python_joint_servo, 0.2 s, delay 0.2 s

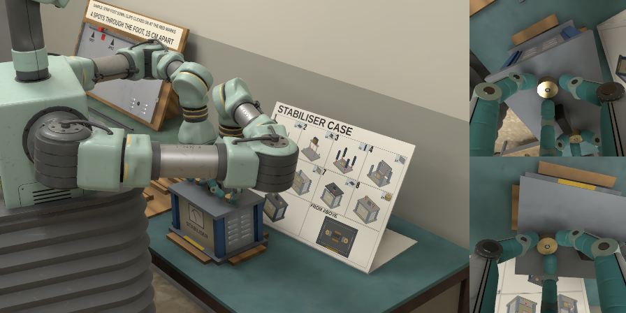R joints 82 16 -83 107 -131 112 146, 424 10 145, -3 9 -100, 4 100 8, 25, tips 0 -21 147, 19 8 146, -15 13 146. L joints 82 36 -85 127 -133 113 76, 389 125 144, 2 -4 -100, 92 39 0, 33, tips 0 24 147, 21 -12 147, -21 -12 147. Torso joints 379. Base. Camera -61 -1397 909, 30 86 -41, 94 -35 -3
right.servo_j([1.426, 0.276, -1.454, 1.864, -2.294, 1.950, 2.553])
right.gripper.move(0.025)
right.move_thumb(0.000, -0.021, 0.147)
right.move_index(0.019, 0.008, 0.146)
right.move_middle(-0.015, 0.013, 0.146)
left.servo_j([1.438, 0.637, -1.478, 2.213, -2.313, 1.967, 1.319])
left.gripper.move(0.033)
left.move_thumb(0.000, 0.024, 0.147)
left.move_index(0.021, -0.012, 0.147)
left.move_middle(-0.021, -0.012, 0.147)
torso.move(0.379)
base.move(0.000, 0.000, 0.000)

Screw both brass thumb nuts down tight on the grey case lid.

right.servo_j([1.440, 0.349, -1.477, 1.882, -2.148, 1.754, 1.887])
right.gripper.move(0.033)
right.move_thumb(0.000, -0.024, 0.146)
right.move_index(0.021, 0.012, 0.147)
right.move_middle(-0.020, 0.013, 0.146)
left.servo_j([1.457, 0.612, -1.503, 2.194, -2.313, 1.997, 1.312])
left.move_thumb(0.000, 0.024, 0.146)
